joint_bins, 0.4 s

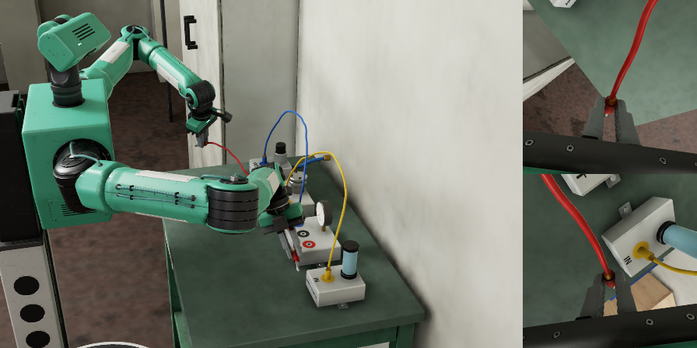R joints 101 44 -116 114 -112 86 3, 574 -280 113, 25 -37 -90, 88 -29 37, 14. L joints 110 63 -117 130 -99 93 20, 442 346 156, 4 32 -95, -71 -66 -25, 14. Torso joints 666. Base. Camera 151 -1611 1103, 21 85 -48, 97 -25 0

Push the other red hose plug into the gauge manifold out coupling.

128 139 144 132 124 116 169 0 124 124 142 117 118 108 159 0 128 128 128 128
